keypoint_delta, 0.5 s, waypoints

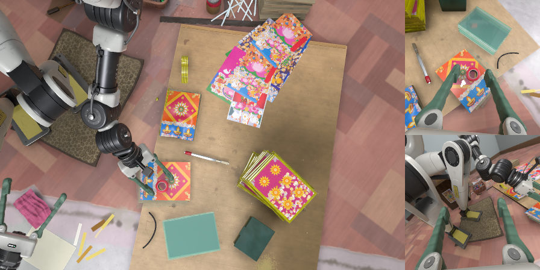R -442 833 -34, 26 14 95, 88 36 -30, 124. L -146 1041 -19, 40 77 -50, -78 0 -63, 64. Camera 1138, 0 99 13, 100 0 0

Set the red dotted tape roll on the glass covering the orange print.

R500500501 L565446540502500500502500500
